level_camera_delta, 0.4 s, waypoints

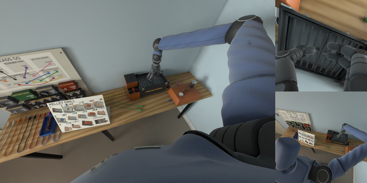R 168 688 707, 3 100 1, -81 3 -58, 29, tips 0 -26 159, 15 25 160, -15 26 160. Base. Head -14 52. Camera 851, 0 79 62, 100 0 0

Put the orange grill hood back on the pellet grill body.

R616509481498454501486t500505497i500493497m500494497 B500500500
